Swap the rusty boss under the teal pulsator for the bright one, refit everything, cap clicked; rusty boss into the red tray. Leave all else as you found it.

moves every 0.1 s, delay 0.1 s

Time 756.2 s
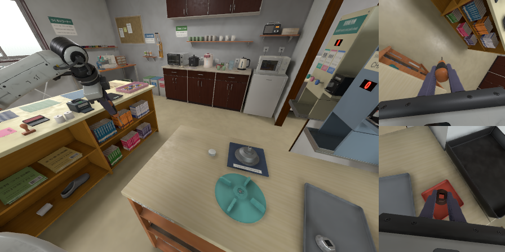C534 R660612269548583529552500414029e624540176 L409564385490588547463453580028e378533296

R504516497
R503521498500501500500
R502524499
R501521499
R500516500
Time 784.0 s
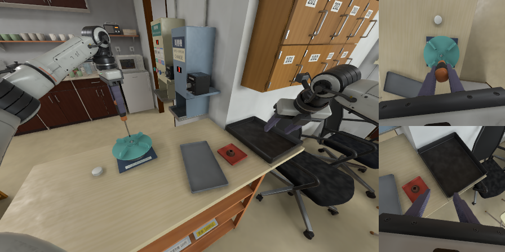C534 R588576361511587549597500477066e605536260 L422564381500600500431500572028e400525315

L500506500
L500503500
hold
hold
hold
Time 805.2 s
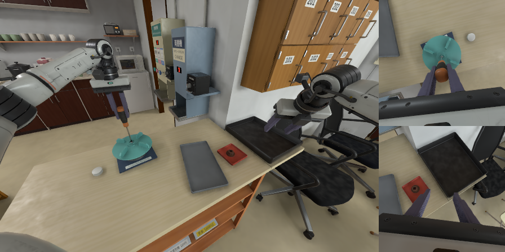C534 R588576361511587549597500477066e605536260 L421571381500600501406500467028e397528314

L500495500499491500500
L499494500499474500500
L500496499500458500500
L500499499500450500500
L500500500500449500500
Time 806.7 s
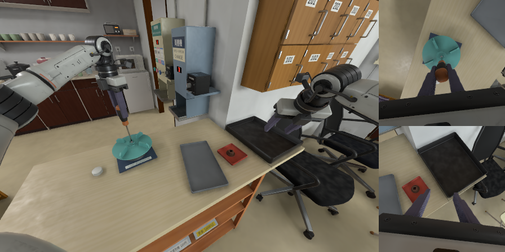C534 R589576361511587549597500477066e605536260 L422569380500600500590500456028e398528314

L501500500500448500500
L501500500500449501500
L500500500500449500500
L500500501500448500500
L500500501499448500500
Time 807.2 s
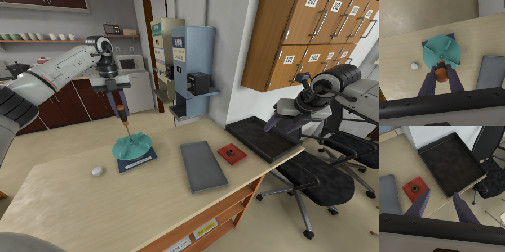C534 R588576361511587549597500477066e605536260 L422569380500600500586500551028e398528314

L500499500499449500500e501497500
L500499500500449500500
L500500500500448500500
L500501500500448500500
L500501501500452501500
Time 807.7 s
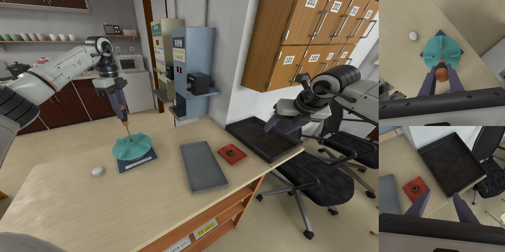C534 R588576361511587549597500477066e606536260 L422570380500600500505500600028e398528314

L500504500500471500500
L500508500500494500500
L500507500500520500500
L500504500499542500500
L500505500499551500500
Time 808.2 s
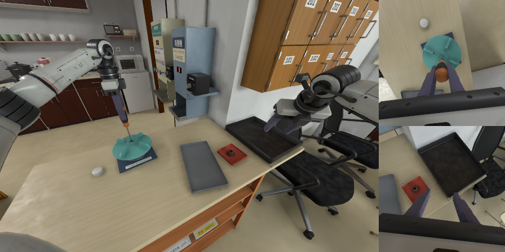C534 R588576361511587549597500477066e605536260 L422571381500600500473500596028e398530314

L499505500500553500500
L499505499500553499500
L499505500499553499500
L500505500499553500500
L500505500500553500500e497498497
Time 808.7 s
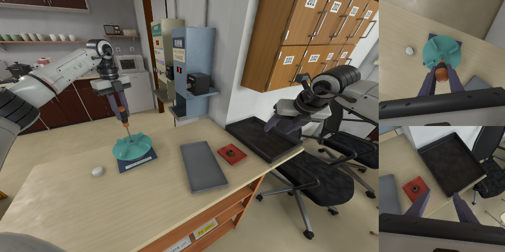C534 R588576361511587549597500477066e606536260 L422571380500600500565500576028e398530314

L499505500500553500500
L499505500499553499500
L499505500499554500500
L500505500500554500500
L499505500500553499500
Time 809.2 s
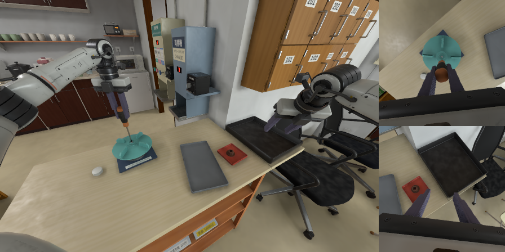C534 R588576361511587549597500477066e605536260 L422571380499600500599501487028e397528314

L499505500499553499500
L500505500499553500500
L500505500499553500500
L499505500499554500500
L499505500499554499500
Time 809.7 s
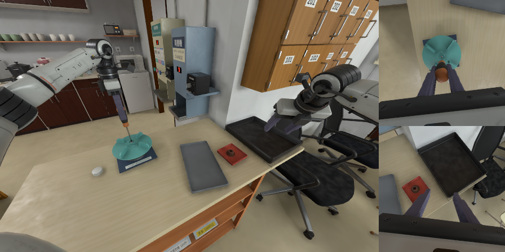C534 R588576361511587549597500477066e605536260 L421571380499600500543501410028e397529314

L499505501499553499500
L500505501499553500500
L501505500499553500500
L500504500499553500500e499498498
L500505500499554500500
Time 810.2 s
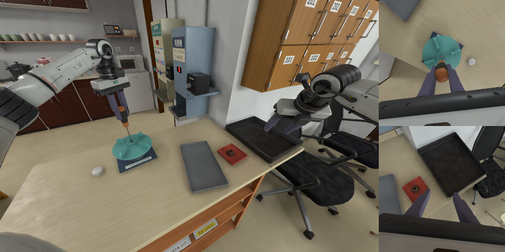C534 R588576361511587549597500477066e605536260 L421571381500600500447500415028e397529314

L500505500499550499500
L500504500499531500500
L499504500499511500500
hold
hold
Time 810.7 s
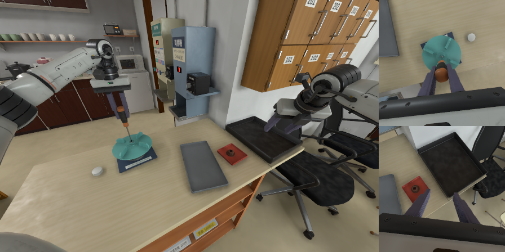C534 R588576361511587549597500477066e605536260 L421571381500600500406500467028e397528314

L500499500499497500500
L500495500499491500500
L500494499499474500500
L500496499500457500500
L500499500500450500500
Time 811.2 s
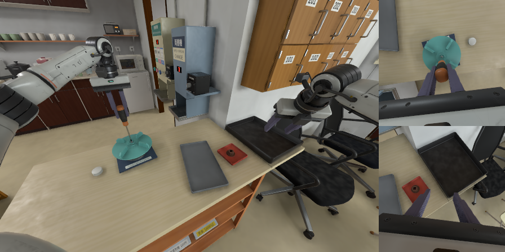C534 R588576361511587549597500477066e605536260 L421570380500600499414500449028e398527314

L499500500500449500500
L500500499500449500500
L500500499500449500500
L500500500500449500500
L500500500500448500500
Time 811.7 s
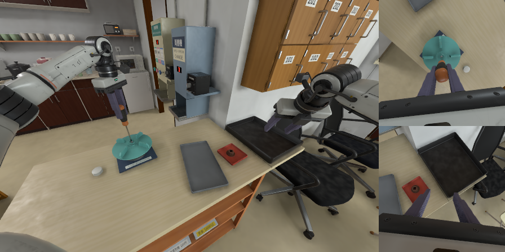C534 R588576361511587549597500477066e605536260 L421570380500600500494500400028e398528314

L501500499500448500500e499497500
L501500499500449500500
L501499500500449500500
L500500500500448500500
L500500500500448500500
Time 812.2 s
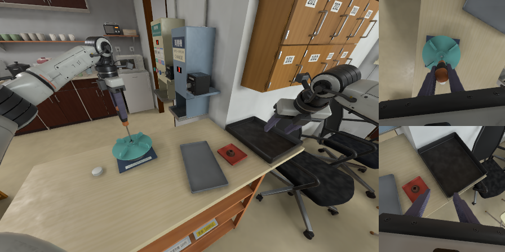C534 R588576361511587549597500477066e606536260 L422570380500600500580500439028e398528314

L500500500500449500500
L501500500500449500500
L501500500500448501500
L500499501499448501500
L500499501500449500500
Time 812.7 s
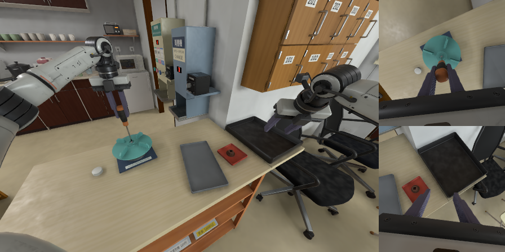C534 R589576361511587549597500477066e606536260 L422570380500600500594500533028e398529314

L500500500500449500500
L500500500500448500500e500497500
L500500500500448500500
L500499501500449500500
L500500501500449500500
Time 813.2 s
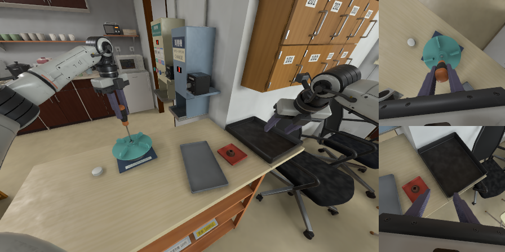C534 R589576361511587549597500477066e605536260 L422570380500600500524500597028e398528314

L500501500500452500500
L500505500500470500500
L500509500500493500500
L500507500500521500500
L500505500500542500500
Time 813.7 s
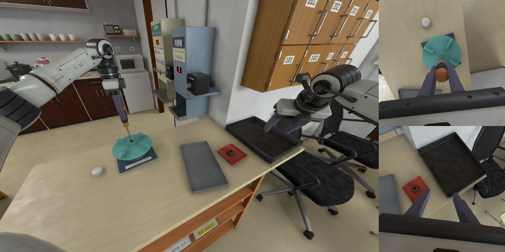C534 R588576361511587549597500477066e605536260 L422571381500600500462500592029e398529314

L500505500499551500500
L500505500499553500500
L499505499500553500500
L499505499500553499500
L499505500499553499500
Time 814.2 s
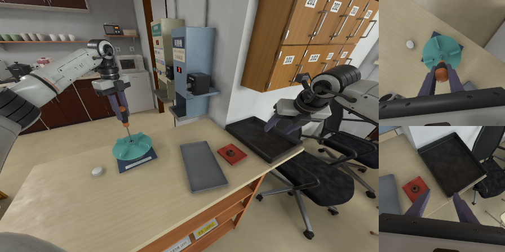C534 R588576361511587549597500477066e605536260 L422571380499600500548500588028e397530314

L500505500499553500500
L500505500500554500500e498498499
L499505500500554500500
L499505500499553499500
L499505500499553500500
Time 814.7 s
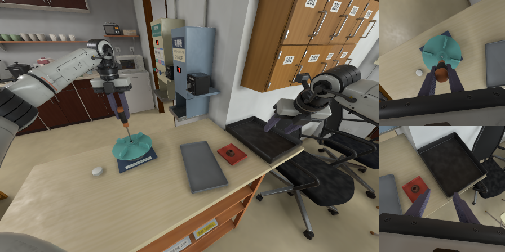C534 R588576361511587549597500477066e605536260 L422571380500600500600500507028e397529314

L500505500500553500500
L499505500500553499500
L499505501499554499500
L500505501499554500500
L500505500500553500500
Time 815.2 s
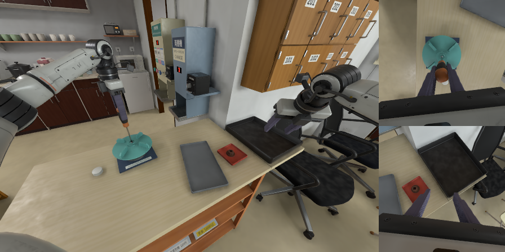C534 R589576361511587549597500477066e605536260 L421572380500600500560500420028e397529314

L499505500499553500500
L499505501499554499500
L500505501499554500500
L500505500499553500500e499498498
L500505500499553500500
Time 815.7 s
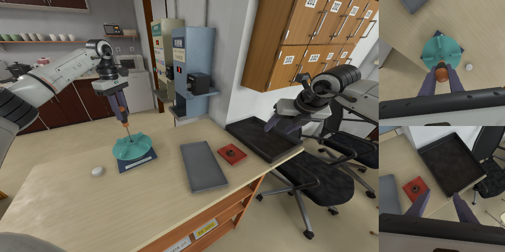C534 R588576361511587549597500477066e605536260 L421572380500600500465500406028e397529314

L500505500499553499500
L500505501499550500500
L500505500499531500500
L500505500499511500500
hold
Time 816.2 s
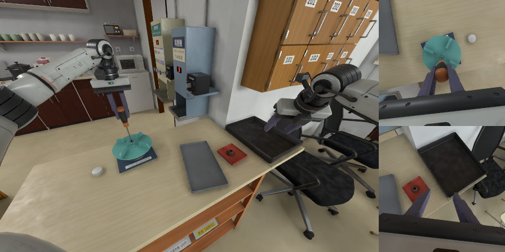C534 R588575361511587549597500477066e605536260 L421571381500600500406500465028e397528314

hold
L499499500499498499500
L499495500499491499500
L500494499500474500500
L501496499500458501500
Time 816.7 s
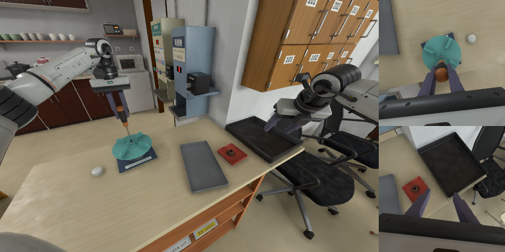C534 R588576361511587549597500477066e606536259 L421571380501600499408500460028e398528314

L500499499500450500500
L500500500500448500500
L500500500500449500500
L500500499500449500500
L500500499500448500500
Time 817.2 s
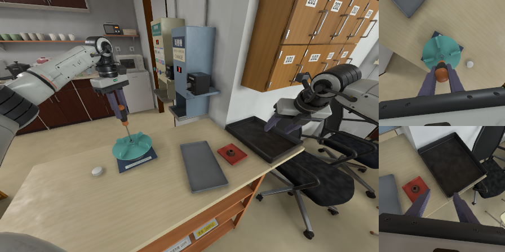C534 R588575361511587549597500477066e605536260 L421570380500600500474500403028e398528314

L500500500500448500500e499498499
L500500500500449500500
L500499500500449500500
L501500500500448500500
L501500500500448500500
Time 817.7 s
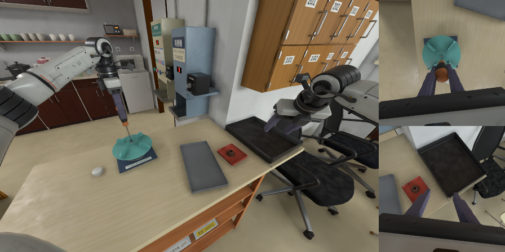C534 R589576361511587549597500477066e606536260 L421570380500600500566500425028e398528314

L501500500500449500500
L500500500500449500500
L500500500500448500500
L500499500500448500500
L500499500500449500500
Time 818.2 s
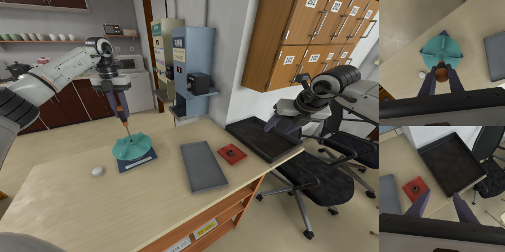C534 R589576361511587549597500477066e606536260 L422570380500600500599500514028e398529314

L501500500500449500500e500497500
L501500500499448500500
L500499501500448500500
L500500501500449501500
L500500500500449501500
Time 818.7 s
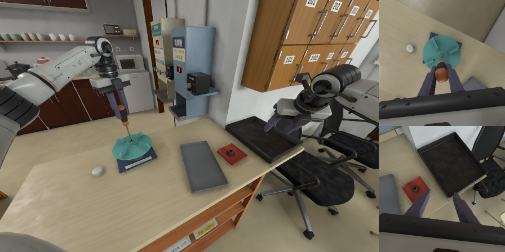C534 R589576361511587549597500477066e605536260 L422570380500600500543500590028e398528314

L500500500500448500500
L499500500500452499500
L499500500499471499500
L500500500499490500500
hold
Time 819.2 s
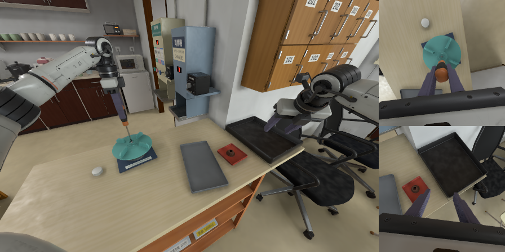C534 R589576361511587549597500477066e606536260 L422570380501600500461501592028e398529314

hold
L500505500
L500509500501504500500
L500507500500522500500
L500505500500542500500
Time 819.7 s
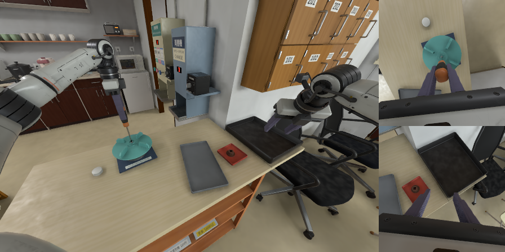C534 R588576361511587549597500477066e605536260 L422572380500600500462500592029e398530314

L500505500500551500500
L500505500500553500500
L499505500500554500500
L499505500499554499500e498498498
L499505500499553499500
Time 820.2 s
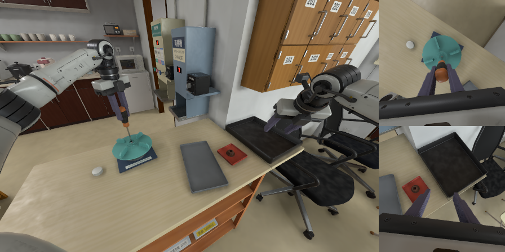C534 R588576361511587549597500477066e605536260 L422572380499600500550500587028e397530314

L500505500500551500500
L500505500500539500500
L500505500499525499500
L499505500499519499500
L500505500499519500500
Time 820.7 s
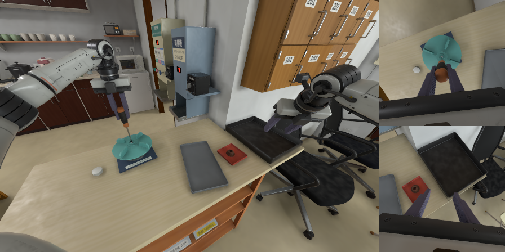C534 R588576361511587549597500477066e605536260 L422572380500600500596500526028e397529314

L500505500499518500500
L500505500499520500500
L499505500500533499500
L499505500499547499500
L499505500499552499500
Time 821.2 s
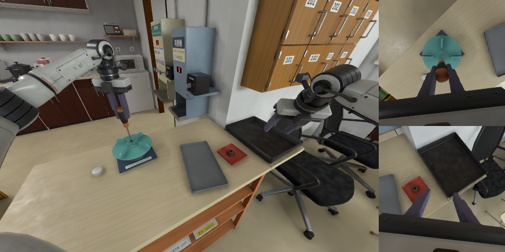C534 R588576361511587549597500477066e605536260 L422572380499600500599501483028e397529314

L500505500499553500500
L500505500500554500500
L499505500499554500500
L499505501499554499500
L499505501499554500500
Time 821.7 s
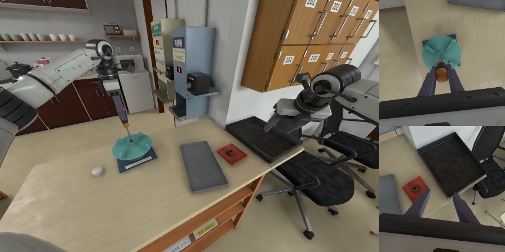C534 R588576361511587549597500477066e605536260 L421572380500600501539501408028e397529314

L500505500499554500500e500498500
L500505500499554500500e500498500
L500505501499555500500
L500505501499555500500
L500505500499555500500
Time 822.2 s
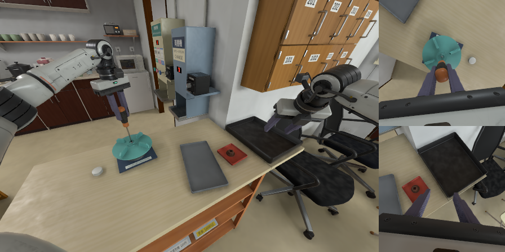C534 R588576361511587549597500477066e605536260 L421572381500600500444500417028e397529314

L500505500500556500500
L500505500499556500500
L500505501499552500500
L500505500499534500500
hold
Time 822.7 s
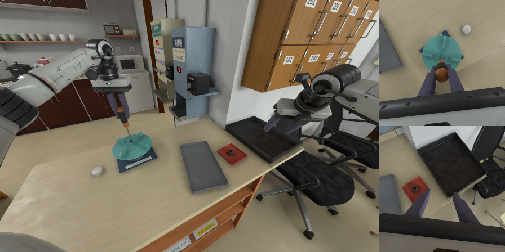C534 R588576361511587549597500477066e605536260 L421572381500600500400500501028e397529314

L500500501500500500500
hold
hold
hold
hold
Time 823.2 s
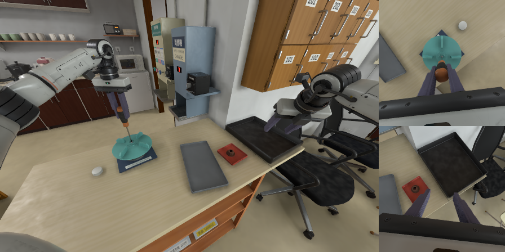C534 R588576361511587549597500477066e605536260 L421572381500600500400500509028e398529314

L499502500
L499504500500501500500
L500505500500507500500
L500505501500512500500
L500505501500511500500
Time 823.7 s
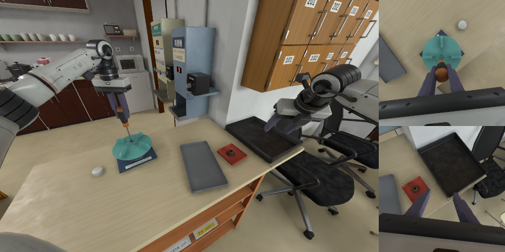C534 R588576361511587549597500477066e605536260 L421572381500600500401500512028e397529314

hold
hold
R497500499499502501486 L500502501500500500500
R493499497498504502500 L500498501500498500500
R488498493497508503500 L499489500500497500500
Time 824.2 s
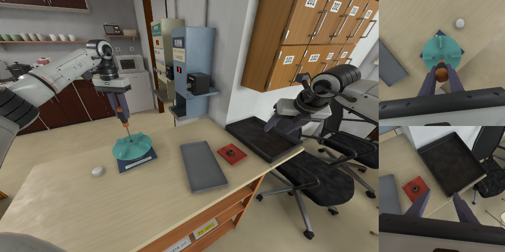C534 R588576361511587548597501476066e605536260 L421572381500600500402500518028e397529314

R484497489496511505500 L500479500
R481496487495513506500 L500475499
R478496486495514507500 L500477500500497500500e506484500
R477496486495515507500 L499487501500479500500e504487500
R477495486494515507500 L500495500500460500500
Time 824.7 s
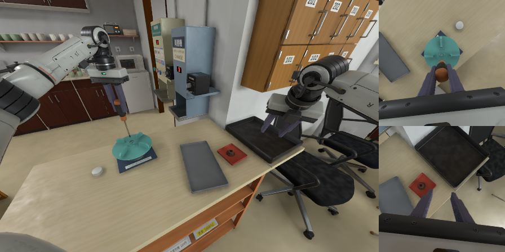C534 R579574355512591539589507456052e601533263 L421562381500600500401500513028e400524314

R477496486494515507500 L500500499500452500500
R477496485494515507500 L500500499500450500500
R477496485494515508500 L500500499500450500500
R477495486494515507500 L500500500500450500500
R476496486494514507500 L500500500499450499500
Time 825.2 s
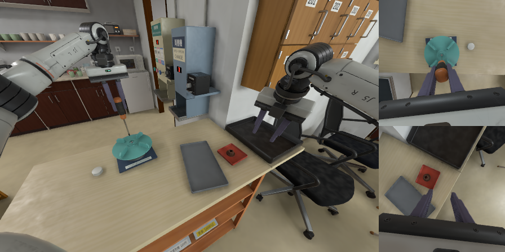C534 R566571347508596526571512431052e595531267 L421561380500600500426500433028e400523314

R476496486495514507500e493494503 L500500499500450499500
R477496486495515507500e494489502 L500500499500451500500
R476495485494515507500e493488502 L500499499500451500500
R476495486494515508500e494489502 L501499500500450500500
R476495486494515508500e495491501 L501500500500450500500
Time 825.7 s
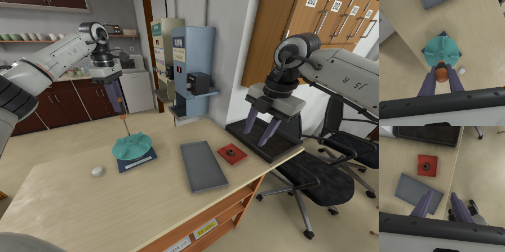C534 R553569339501599514547512413052e591526270 L421561380500600500512500401028e400523314

R476495486494515507500e495492501 L501500500500450500500e499494498
R476495486494515507500e496493500 L501500499500453500500
R476495486495515507500e497495501 L505499497500470498500
R476495487495514507500 L512500493500488496500
R477495488495513507500 L522500487499495494500
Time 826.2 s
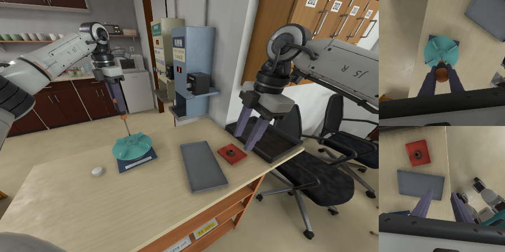C534 R539566331490599505518507402052e588522270 L422561379501600500581499441028e399522314

R480496489495512506500 L531500482499494492500
R486497492496509505500 L539500478499493490500
R491498495498505503500 L543500476498493488500
L544501475498493488500
R499500500500501501500 L545502475497492488500e491505494
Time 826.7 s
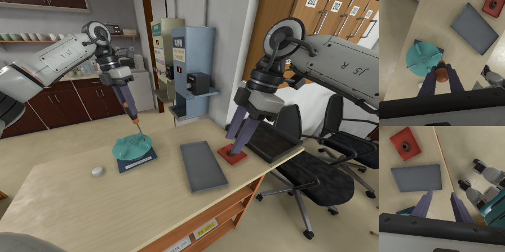C534 R530564326481598501499500400052e588523271 L440561370517599500587485452028e394526311

L545503475497492487500e491505494
R501500500500500500500 L545503475497493487500e491507494
L545503476497493488500
L545504476496493488500
L544505476496493488500
